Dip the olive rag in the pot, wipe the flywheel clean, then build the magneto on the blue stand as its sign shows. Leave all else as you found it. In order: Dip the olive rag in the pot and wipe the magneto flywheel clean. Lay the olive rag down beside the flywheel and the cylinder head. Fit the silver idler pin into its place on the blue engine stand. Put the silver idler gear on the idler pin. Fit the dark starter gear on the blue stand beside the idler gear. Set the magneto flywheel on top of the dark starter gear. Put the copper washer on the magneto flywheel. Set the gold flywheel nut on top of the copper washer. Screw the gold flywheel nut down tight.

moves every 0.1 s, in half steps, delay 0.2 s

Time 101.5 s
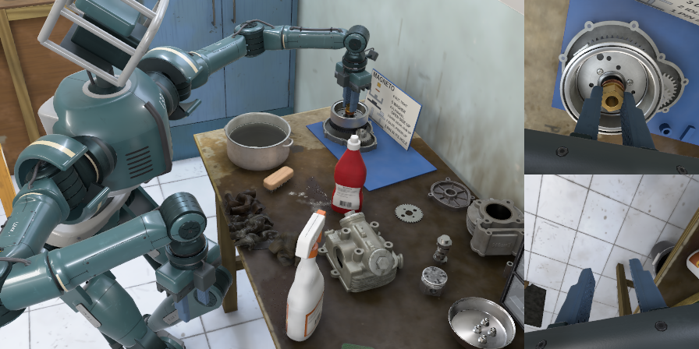C538 R470708421500600500561500579040e400669397 L565727623500600501541501409021e493681641

hold
L500500500500500500500
hold
hold
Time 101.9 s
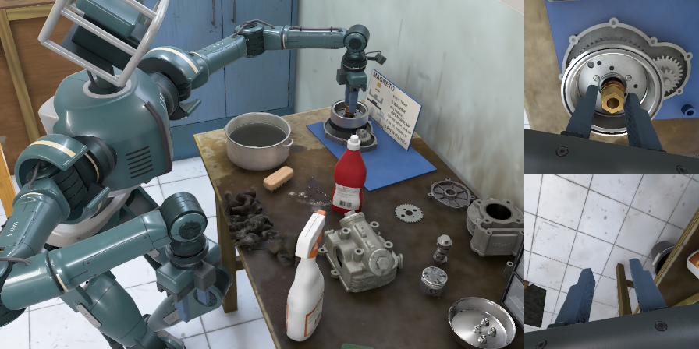C538 R470708421500600500561500579040e400669397 L566728623501600500514500401031e493681641

L498500499500454500500
L498500499500408500500
L500500500499390502500
L500500500499390502500
L500500500500388500500
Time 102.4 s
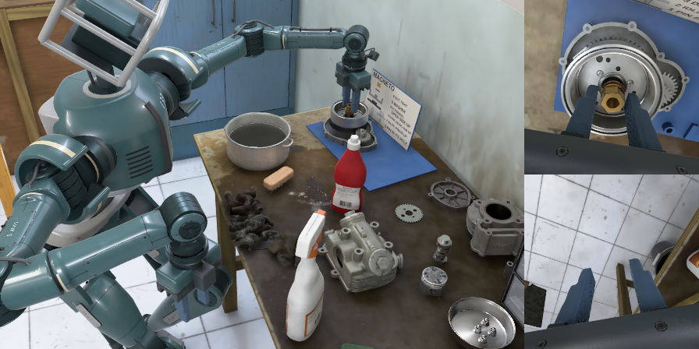C538 R470708421500600500561500579040e400669397 L566728623501600500554500416031e492681641

Re502500501 L500500500500388500500e499494502
L500500500500388500500
L502498501499390502500
L500500500499390502500
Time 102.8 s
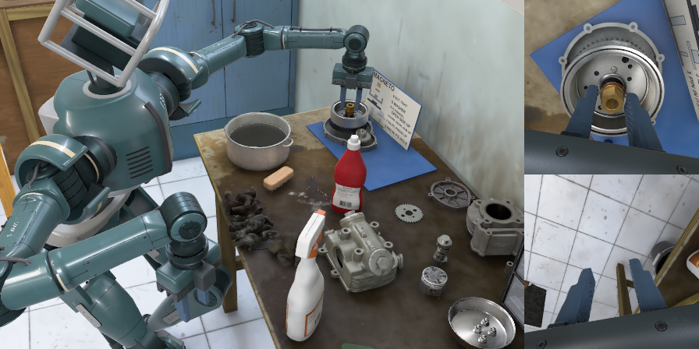C538 R470708421500600500561500579040e400669397 L566728623501600500596500473031e492681641

L500500500500390500500
L500500500500388500500
L500500500499388502500
L500500500499390502500
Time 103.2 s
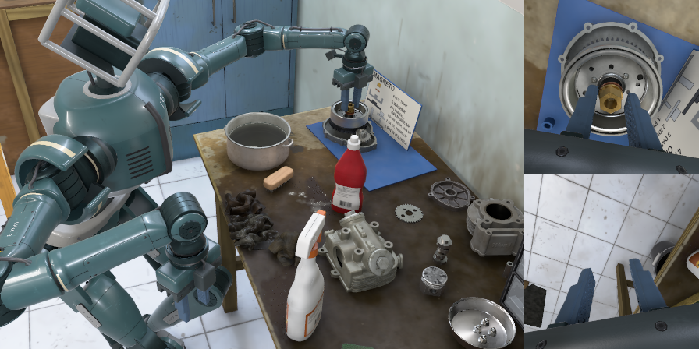C538 R470708421500600500561500579040e400669397 L566728623501600500580499560031e493681641

Re502500501 L500502500500390500500e500494500
L500500500500388500500
L500498500499388502500
L500500500499388502500
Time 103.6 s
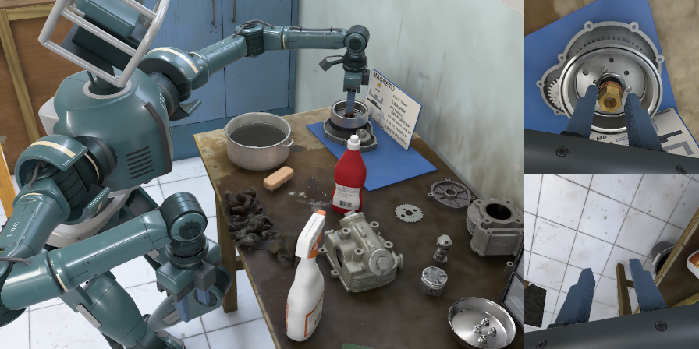C538 R470708421500600500561500579040e400669397 L566728623501600500510500599031e493681641

L500502500500388500500
L500500500500390500500
L500500500499388502500
L500500500499390502500
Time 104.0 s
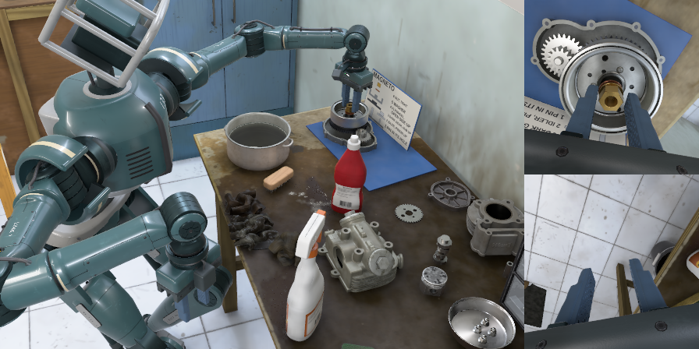C538 R470708421500600500561500579040e400669397 L566728623501600500433500575031e493681641

L500500500500390500500
L500500500500390500500e498496503
L500500500500388500500
L500500500500388500500
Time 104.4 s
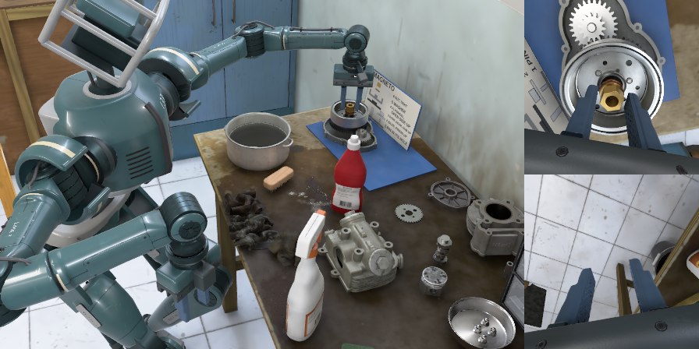C538 R470708421500600500561500579040e400669397 L566728623500600500400500502031e493681641

L500500500499396502500
L500500500499434502500
L498500499500476500500
hold
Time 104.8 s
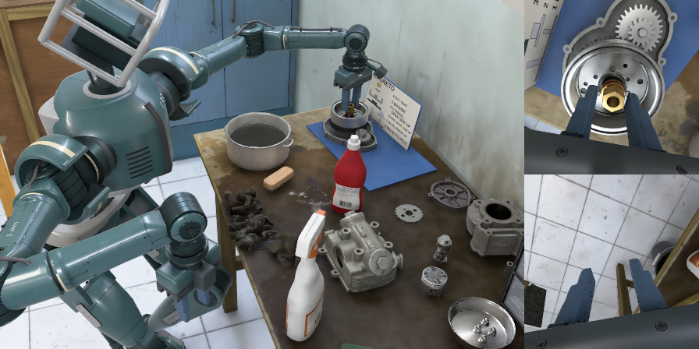C538 R470708421500600500561500579040e400669397 L566728623500600500427500432031e493681641

L500500500500500500469
hold
hold
hold
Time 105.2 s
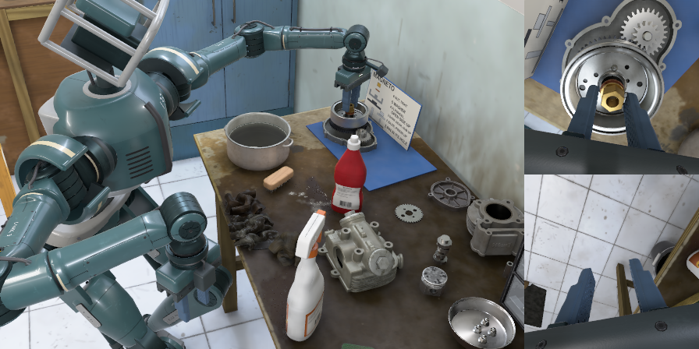C538 R470708421500600500561500579040e400669397 L566728623500600500430500429024e493681641

L502500501500508500500
L502500501501544498500
L502500501501582498500
L502500501501602498500
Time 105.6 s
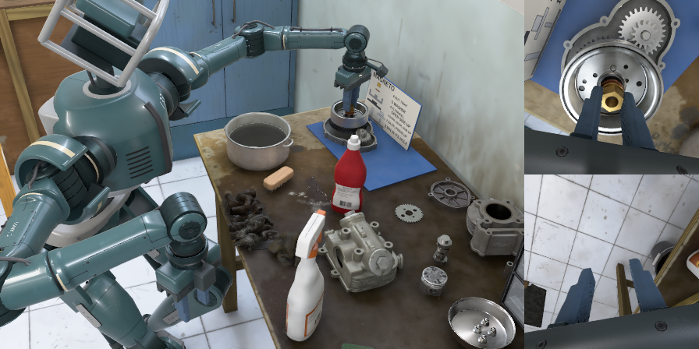C538 R470708421500600500561500579040e400669397 L566728623500600500428500430021e493681640

Re502500501 L502500501501606498500e499494502
L500500500501604498500
L500500500499604497500
L500500500499606497500
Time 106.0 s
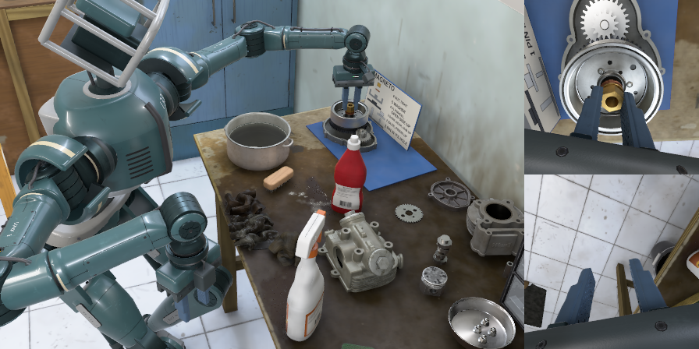C538 R470708421500600500561500579040e400669397 L566728623500600500400500491021e493681640

L500500500499606497500
L499500502499604497500
L499500502499604497500
L499500502499604497500
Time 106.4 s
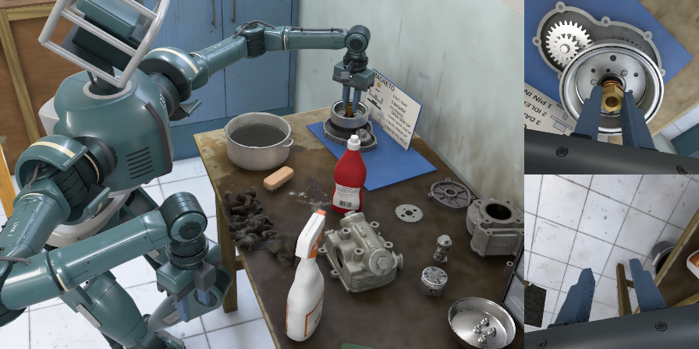C538 R470708421500600500561500579040e400669397 L566728623500600501429499571021e493681640

L499500502498606499500
L499500502498606499500e497494505
Re503508499 L499500502498606499500
L498500503498604499500
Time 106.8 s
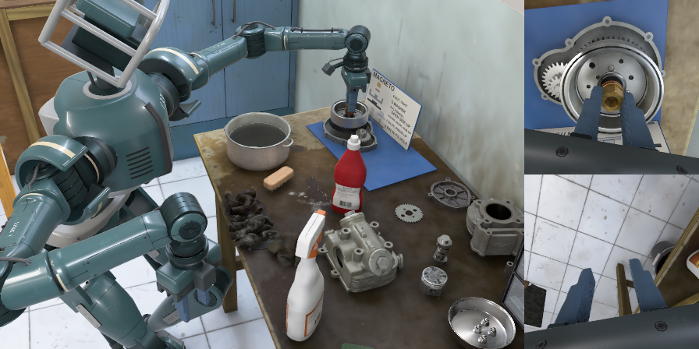C538 R470708421500600500561500579040e400669397 L566728623500600501500499600021e493681640

L498500503498604499500
L498500503498604499500
L498500503498604499500
L498500503498606499500e497494505
